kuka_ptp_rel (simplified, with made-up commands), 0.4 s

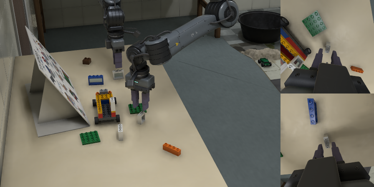R joints -25 34 -61 113 24 -70 87, 69 -117 74, 0 0 -100, -68 -73 0, 29. L joints -3 18 -25 93 -63 -73 -89, 309 158 75, 0 0 -100, -5 100 0, 30. Torso joints 698. Base. Camera 1465 940 925, -72 -49 -50, -55 84 -3

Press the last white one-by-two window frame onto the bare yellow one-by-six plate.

L: PTP_REL {A1 0.55, A2 1.12, A3 -2.01, A4 -0.96, A5 2.83, A6 1.47, A7 -0.78}
